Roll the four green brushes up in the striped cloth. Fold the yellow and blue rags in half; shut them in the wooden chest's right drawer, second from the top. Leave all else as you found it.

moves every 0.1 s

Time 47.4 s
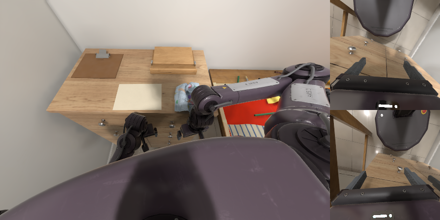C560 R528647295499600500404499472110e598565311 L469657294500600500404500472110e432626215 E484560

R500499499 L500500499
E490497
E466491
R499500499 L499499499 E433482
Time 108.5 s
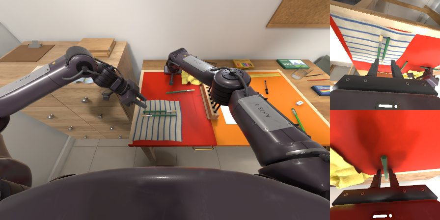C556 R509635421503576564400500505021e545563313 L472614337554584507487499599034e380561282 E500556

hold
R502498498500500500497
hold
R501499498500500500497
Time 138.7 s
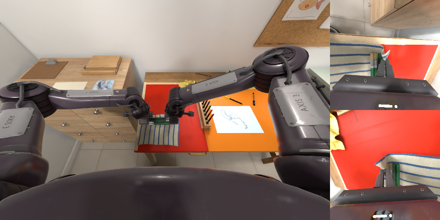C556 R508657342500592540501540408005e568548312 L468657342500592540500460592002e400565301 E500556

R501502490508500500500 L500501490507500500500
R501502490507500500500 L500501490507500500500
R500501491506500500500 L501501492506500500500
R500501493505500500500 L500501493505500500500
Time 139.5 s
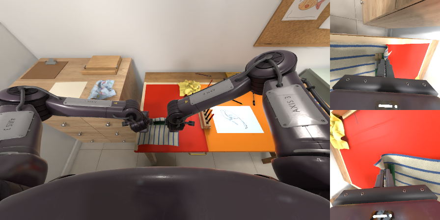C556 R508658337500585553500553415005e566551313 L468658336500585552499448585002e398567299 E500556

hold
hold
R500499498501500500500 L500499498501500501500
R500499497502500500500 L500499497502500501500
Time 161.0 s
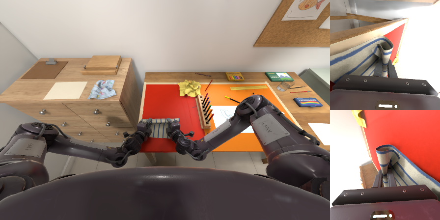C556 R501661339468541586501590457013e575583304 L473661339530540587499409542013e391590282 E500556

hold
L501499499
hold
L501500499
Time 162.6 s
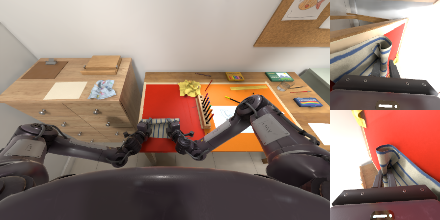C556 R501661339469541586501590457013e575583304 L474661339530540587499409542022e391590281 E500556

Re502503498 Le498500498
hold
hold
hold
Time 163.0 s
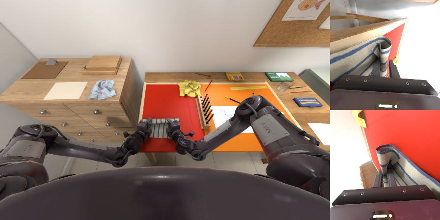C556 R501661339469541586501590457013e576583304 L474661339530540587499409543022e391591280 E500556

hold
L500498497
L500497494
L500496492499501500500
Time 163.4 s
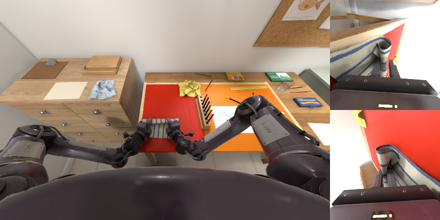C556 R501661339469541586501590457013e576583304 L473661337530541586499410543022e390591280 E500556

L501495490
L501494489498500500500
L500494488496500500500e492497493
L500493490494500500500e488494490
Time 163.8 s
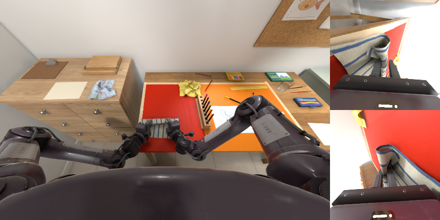C556 R501661339468541586501590457013e576583304 L473658333530545584500412547022e388589278 E500556

L501493492491500500518e487489492
L501494495488500500500
L501494498486500500500
L501495500484500500500
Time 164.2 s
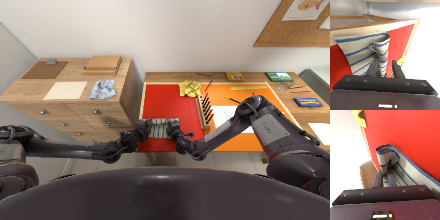C556 R501661339469541586501590457013e576583304 L474656332530560574499423563040e382583275 E500556

L501496501484501500520
L501497501483501500500
L500498502482500500500
L499499503482500500500
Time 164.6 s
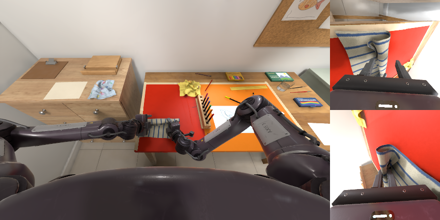C556 R501661339469541586501590457013e576583304 L474654333531576557499441581060e379576276 E500556

L499500504482500500500
Re502504497 L500500504481500501500
Re505506495 L499500504481500501500
Re506507494 L500501503481500501500
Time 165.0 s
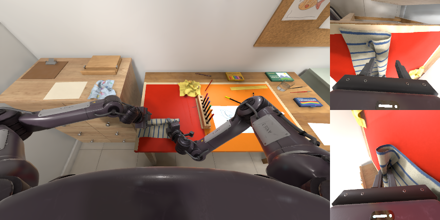C556 R501661339469541586501590457013e576583304 L473654336531589533499465594060e384573283 E500556

Re508508492 L500503503482500500500
R500500498e511511490 L500504503482500500500
R500500498501500501500e513513488 L500506502482500500500
R502501498e507508493 L501507502484500500500
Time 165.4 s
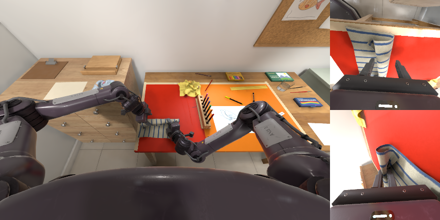C556 R501661339468540586500591458013e579587301 L473657337531595508499492600060e391573291 E500556

Re505505495 L500509502486501500500
R500500498 L500510501488501501500
R500500498e505505495 L500511500491500501500
R500501498e507506493 L500511499495500500500
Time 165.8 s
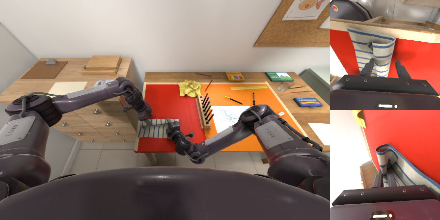C556 R501662338468540586500591458013e581589299 L473662338531595491499509600060e398574297 E500556

Re506505494 L500510498498500500500
L500508498
R500499498e505504495 L500506498
Re505504495 L500503499
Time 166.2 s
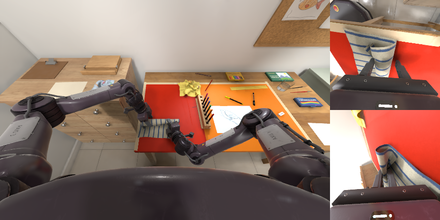C556 R501662338468540586500591458013e583591296 L473665338531595490499510599060e400576297 E500556

hold
hold
hold
L500500499501500500497
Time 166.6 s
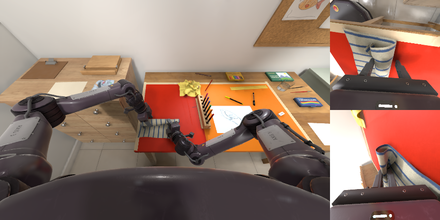C556 R501662338468540586500591458013e583591296 L473665338531595491499510600060e400576297 E500556

L500500499502500500500
L500500498503500500500
L500500499503500500497
L500500500503499500500
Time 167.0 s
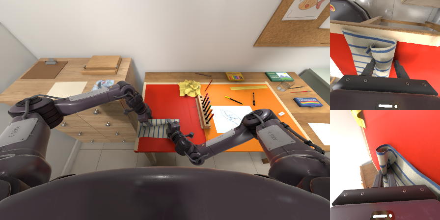C556 R501662338468540586500591458013e583591296 L473665338531595495499506600054e398576296 E500556

L500500499503500500500
L500500499503500500500
L500500499503500500500
L500500499503500500500e499497500
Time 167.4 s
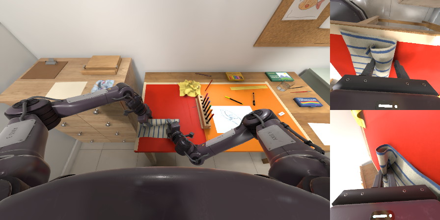C556 R501662338468540586500591458013e583592296 L473666338531595499499502600054e397576295 E500556

L500500499502500500497
hold
hold
hold
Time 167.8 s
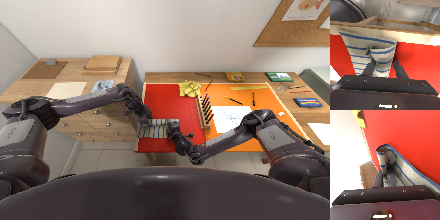C556 R501662338468540586500591458013e583592296 L473666338531595500499500600051e396576295 E500556

L500499499500500500497
L500499500
L501499500500500500497
hold
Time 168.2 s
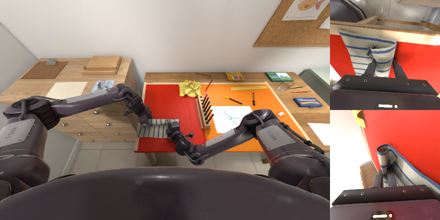C556 R501662338468540586500591458013e583592296 L474666338531595500499501600046e396576295 E500556

L500499499500500500497
hold
L500500499501500500497
hold
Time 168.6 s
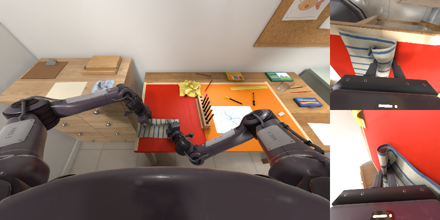C556 R501662338468540586500591458013e583592296 L473666338531595500499500600040e396576295 E500556

L500499499500500500497
hold
L500499499500500500497
hold
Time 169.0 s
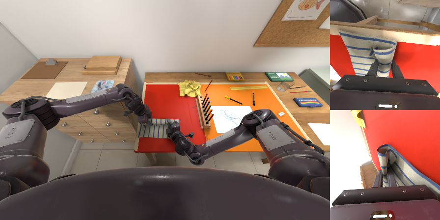C556 R501662338468540586500591458013e583592296 L473666338531595500499500600034e396576295 E500556

hold
hold
hold
hold
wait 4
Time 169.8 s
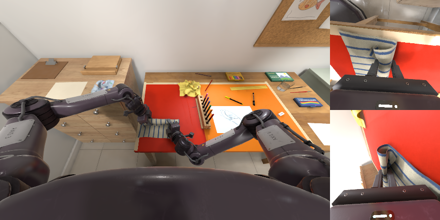C556 R501662338468540586500591458013e583592296 L473666338531595500499500600034e396576295 E500556

R500500499500500500509
hold
hold
hold
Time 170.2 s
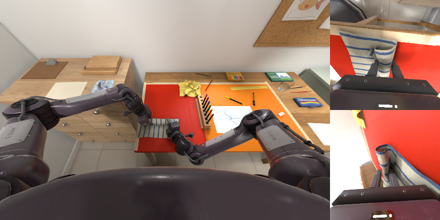C556 R501662338468540586500591458022e583592296 L473666338531595500499500600034e396576295 E500556

hold
R501499499
hold
R500498499e504502497
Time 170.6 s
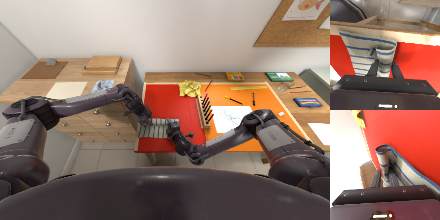C556 R501662338468540586500591458022e583592296 L473666338531595500499500600034e396576295 E500556

Re505503496
R500498499
hold
hold
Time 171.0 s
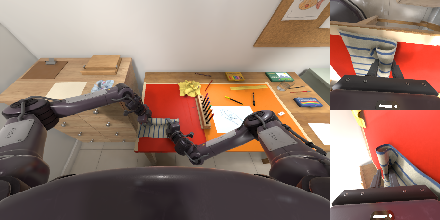C556 R501662338468540586500591458022e584592295 L473666338531595500499500600034e396576295 E500556

R501500499
hold
hold
R501500499
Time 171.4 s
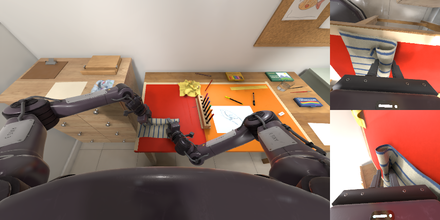C556 R501662338468540586500591458022e584592295 L473666338531595500499500600034e396576295 E500556

hold
hold
hold
R500499497
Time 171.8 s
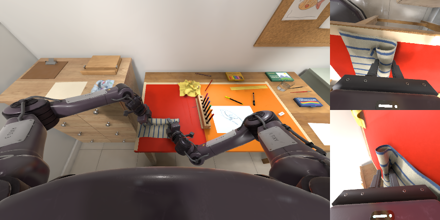C556 R501662338468540586500591458022e584592295 L473666338531595500499500600034e396576295 E500556

R500498495e504503495
R500497492499500500500e507504492
R500496490498500500500e507503493
R499496489497499500500e508502494
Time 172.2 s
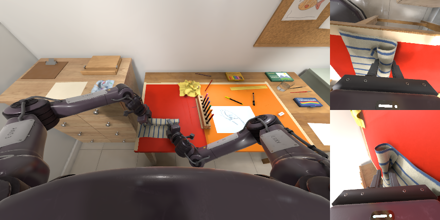C556 R501661335468542585500590456022e586594292 L473666338531595500499500600034e396576295 E500556

R500495489496500500518e510501493
R500494489494500500500e514498491 L501499500
R500494491491500500500e519495490
R500494494488500500500e522489492
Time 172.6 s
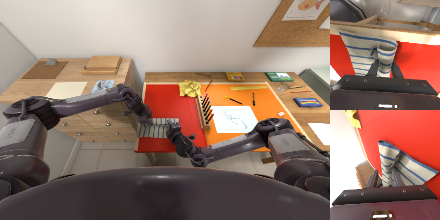C556 R501659331468552579500584445040e592593288 L474666338531595500499500600034e396576295 E500556

R499494496486499500500
R499494498486499500500
R500495499486500500520
R500496500486500500500
